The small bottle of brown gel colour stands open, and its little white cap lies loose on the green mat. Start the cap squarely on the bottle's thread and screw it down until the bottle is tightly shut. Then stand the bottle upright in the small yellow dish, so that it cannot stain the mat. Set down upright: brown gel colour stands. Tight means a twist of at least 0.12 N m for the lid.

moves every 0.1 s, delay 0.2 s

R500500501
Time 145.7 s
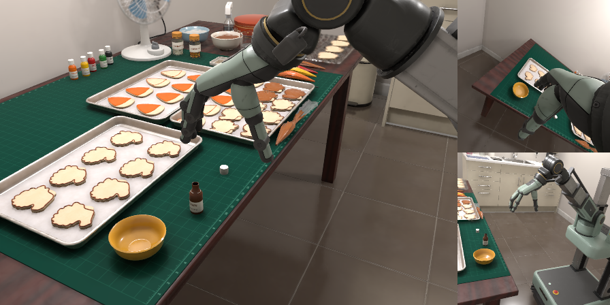C531 R500569369500600500411500546096t515488623i521606624m504606625r487607622e547531356

hold
Ri501500500r500489501
Ri502500500m501500500r500458494
Ri502500500m502500500r502437467
Rm502500500r503451448
Rr502480459
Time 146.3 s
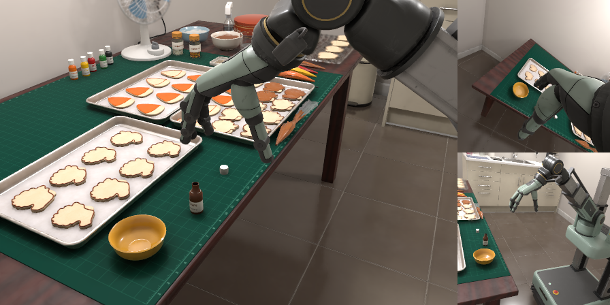C531 R500569369500600500411500546096t515488623i523605624m505606625r488561612e547531356

Rr501497480
Rr500499493
Ri500498501r500500495
R500501509500496500500t500504501i500493501m500496500
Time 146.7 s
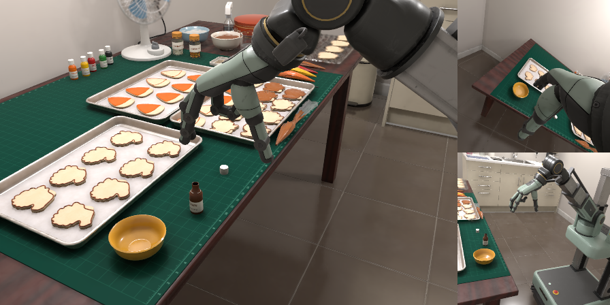C531 R500569369500600500411500546096t515488623i523606624m506606625r490539569e547531356

R500505522500491500500t500507501i500490501m500493500
R499510540500486501500t500509501i501489500m500490500
R499514554499484501500t500510501i501490500m500490500
R499517563499484501500t500510500i500490500m500489500
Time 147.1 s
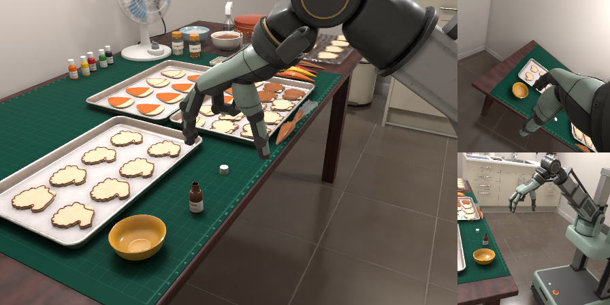C531 R500570375500600500408500538087t515495624i523594626m506599625r490540566e547533363

R499519566500484501500t500511500i500490500m500489500
R499521566500483501500t500510500i500496500m500489500
R499522565500483501500t500510500i500496500m500495500
R499524564500483500500t500503500i500496500m500495500
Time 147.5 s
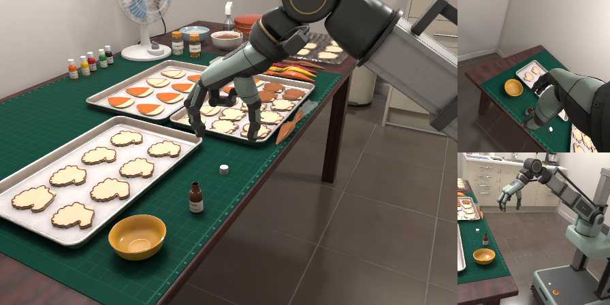C531 R499577397499600499402499519061t515508625i524583626m506585625r490540566e548538386

R499526564500484500500t500503500m500496500
R499528563500484501500t500504500r500500499
R499530562500484501500t501517498i499492499m500492498r500500497
R499534559500483501500t500501500i500500499m501500500r501500500
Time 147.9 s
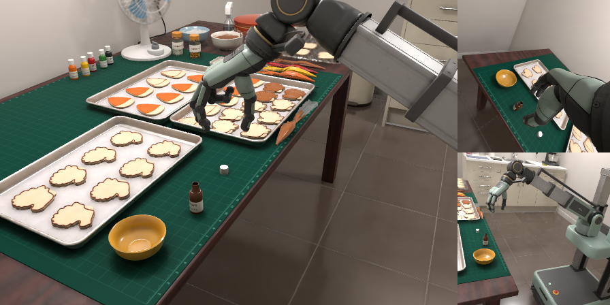C531 R499586419499600498400499499051t515514625i524579626m506580625r490540566e546545410

R499537557500483500500i500502500m500502500r500500501
R499542554500483500500
R499546550500483501500
R500549541500484501500
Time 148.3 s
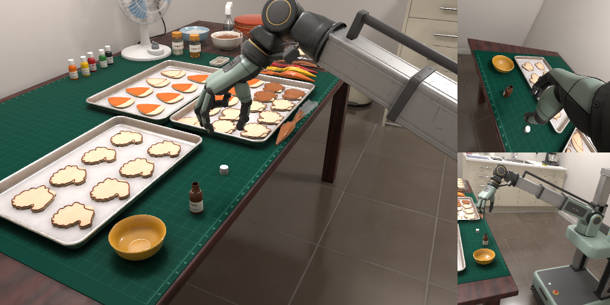C531 R499599439499600498402498478048t515516625i524579625m506579625r490540566e543555433

R500550532500484501500
R500545521500484501500
R500538512500483500500
R500525505500487500500
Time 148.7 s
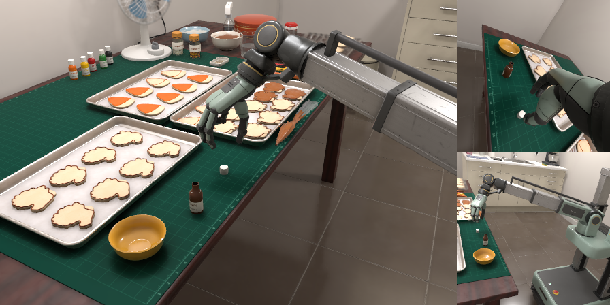C531 R499616451498600497409497459049t515515625i524579625m506579625r490540566e541570449

R500513502500492500500
hold
hold
hold
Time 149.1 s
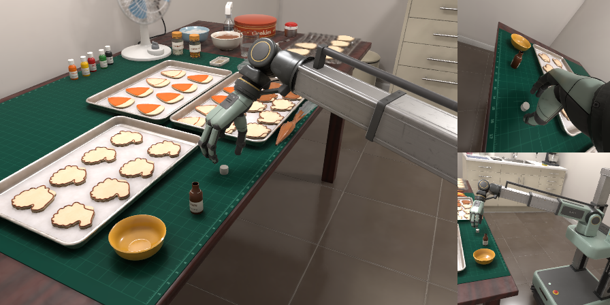C531 R499622452498600497414496448049t515515625i524579625m506579625r490540566e539576453

R497509498t500503500i500498500m500499500
R496518496t500506500i500495500m500495500
R496523496t500509500i500491500m500492500
R498520497t500511500i500490500m500490500
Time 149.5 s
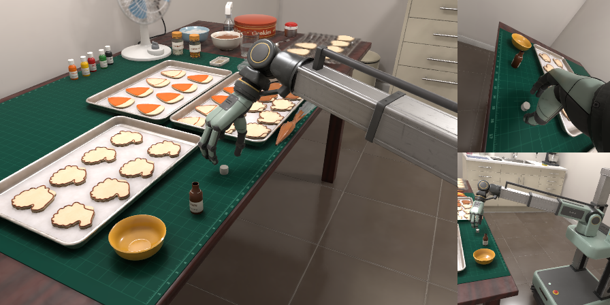C531 R498625452498600497414496448045t515517625i524577625m506578625r490540566e538578453

R499513499t500511500i500489500m500489500
Rt500511500i500489500m500489500
R500503500t500501499i500499500m501500500
Rt500506498i500497499m500498499r500500498
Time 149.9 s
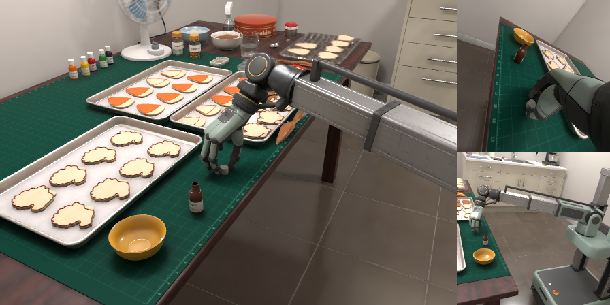C531 R498631451498600497414496448018t515531625i524563626m506564625r490540566e538583452

R500500500t500506498i499497499m500498499r500500497
Rt500505499r500500497
Rt500503500r500500497
Rm500499500
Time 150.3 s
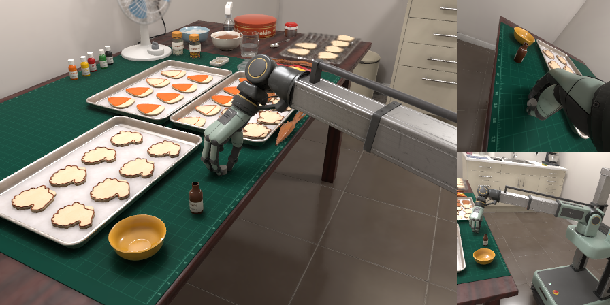C531 R498631451498600497414496448014t515534624i523562625m506563624r490540563e538583452

Rr500501498
Rt501504499r500501498
Rm500498500
hold
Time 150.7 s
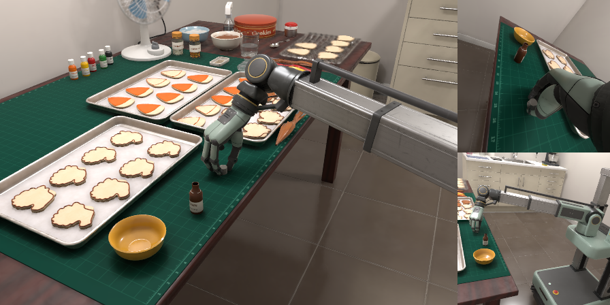C531 R498631451498600497414496448014t515533624i523562625m506563625r490541560e538583452

hold
R499486497500498500500
R497472493500496500500
R493459482500495500500
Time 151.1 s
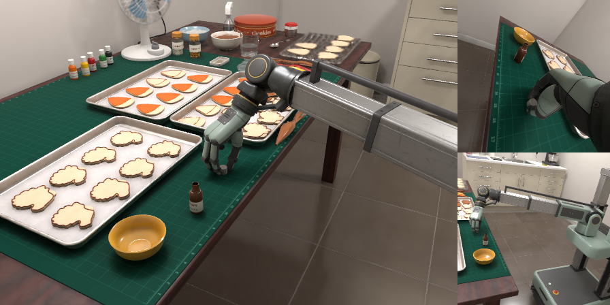C531 R498630451498600497415496448014t515534624i523562625m506562625r490541560e538582452

R490454471500495500500
R486456460500495500500
R483461452500494500500
R480471446499494500500
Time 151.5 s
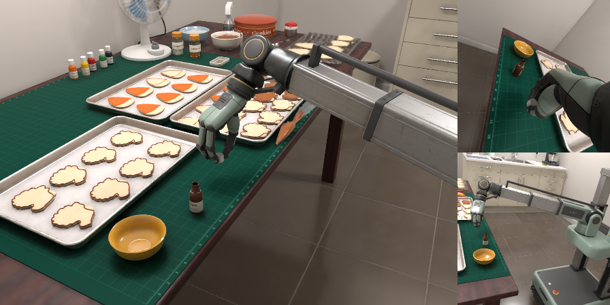C531 R494615442498600497418497443014t515534624i523562625m506562625r490541560e534570446

R480480443499494500500
R481491448499495500500
R484502456500495500500
R489509471499495500500
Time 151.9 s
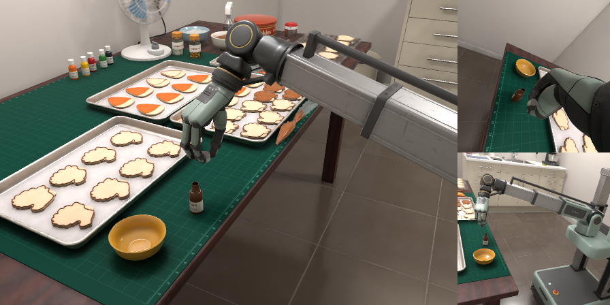C531 R488607423498600497422497437013t516534624i523561625m506563625r490541560e527563431

R494512484499495500500
R498510494499496500500
hold
R500502500
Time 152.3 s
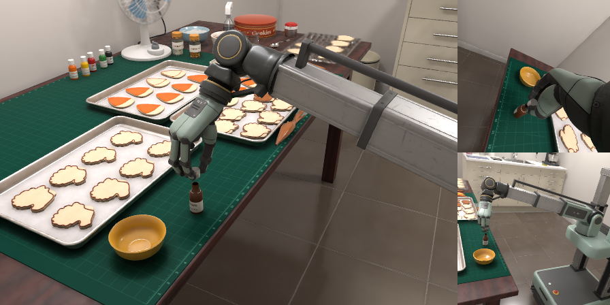C531 R485611416499600496426496433013t516534624i523561625m506563625r490541560e524566425

hold
R500500500t499504499i501499500m500497499
hold
hold
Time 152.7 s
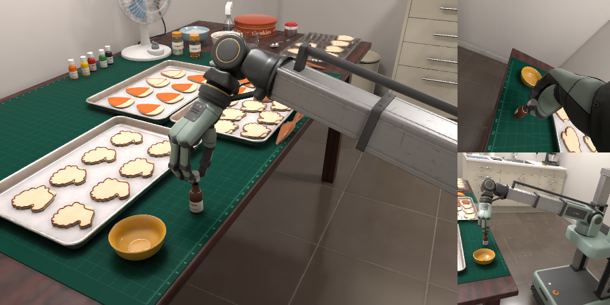C531 R485612415499600496426496432013t515534624i523561625m506563625r490541560e523567425

R501502500
R501505500501500500500
R501506501
R500505500
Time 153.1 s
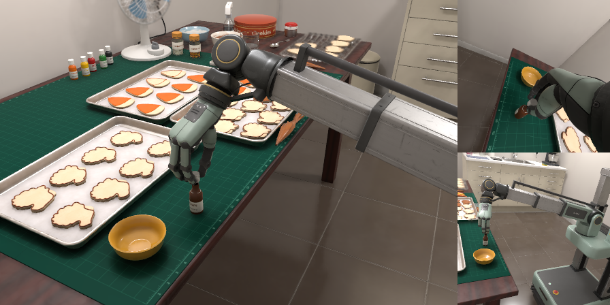C531 R485612415499600496426496432013t515534624i524561625m506563625r490541560e524567425

R500504500
R500503500
R500504500
R500504501
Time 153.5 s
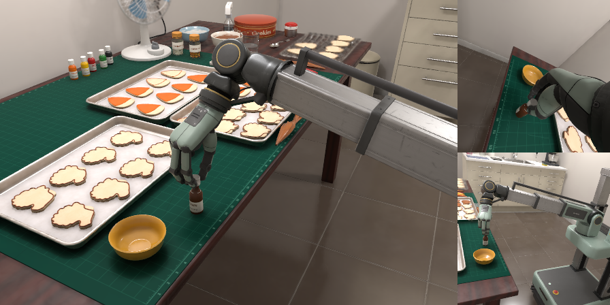C531 R485614415499600497426497432013t515534624i524561625m506563625r490541560e524569425

hold
hold
hold
R500505500t501505499m500496498
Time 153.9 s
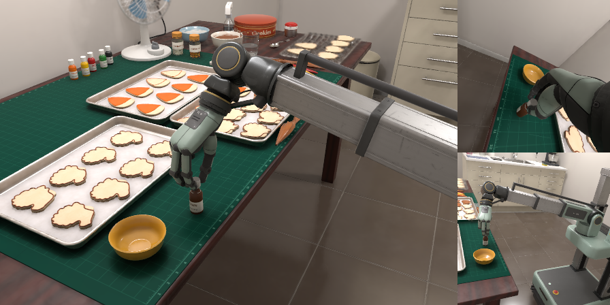C531 R485615416499600497426497432013t515534624i524561625m506563625r490541560e524570425

R500511500500504500500t501511497i499496499m500494497
R500511499500522500500t502516494i498493498m499491496r500501498
R501506499500542500500t502518493
R501505498500557500500t502519492i498492497m499490496r500501498
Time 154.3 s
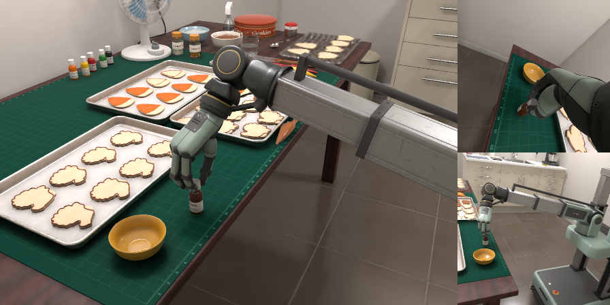C531 R485617415499600497422497438011t515535624i524560625m506562624r490542559e525572423

R500504498500563500500t502521492i499491497m500489496r500501498
R499504498500565500500t502522491m500489495
R499504498500566501500
R498504498501566501500i498491497
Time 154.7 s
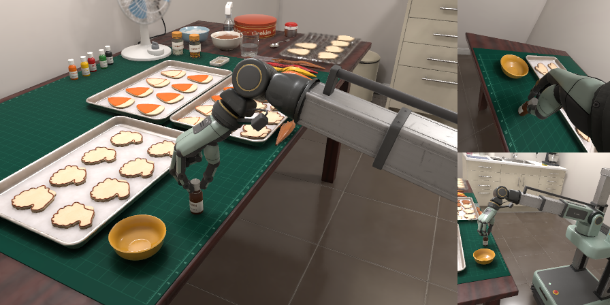C531 R485617415498600498400498504010t515536623i524559625m505562624r490543557e535572406

R498504498501565501500
R497504499501565500500
R497504500501566500500
R496504501501566500500
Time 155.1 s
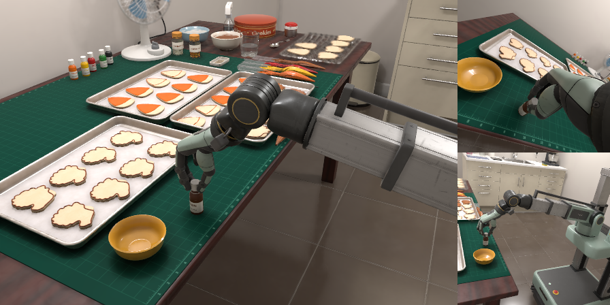C531 R485618414497600500431498573009t515536623i524559625m505562624r490543556e531572388

R497504501501566499500
R497504502501566499500
R497504502501567499500
R497504502501566499500
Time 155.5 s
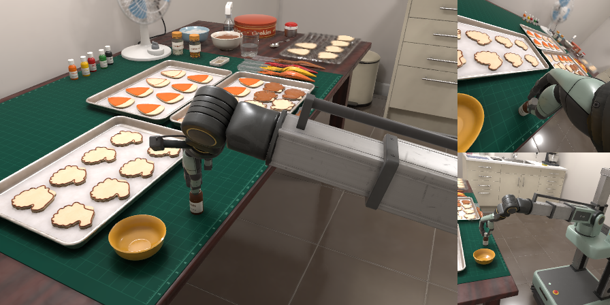C531 R484618414498600502502498600010t515536623i524559625m505562624r490543556e512572379

R498503502500563499500
R499499502500544499500
R499494502500520499500
R500494500500486499500
